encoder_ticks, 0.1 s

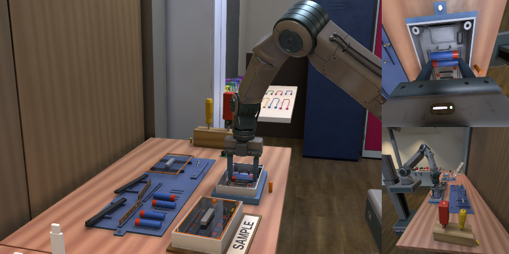R joints -1 48 -44 104 45 48 27, 497 -264 27, 0 0 -100, -100 6 0, 64. Torso joints 506. Base. Camera 399 915 470, 21 -95 -24, -98 -21 0
2038,2594,1543,3227,2558,2591,2357,64,506,0,0,2048

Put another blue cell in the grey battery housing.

2041,2599,1546,3226,2560,2588,2355,54,506,0,0,2048
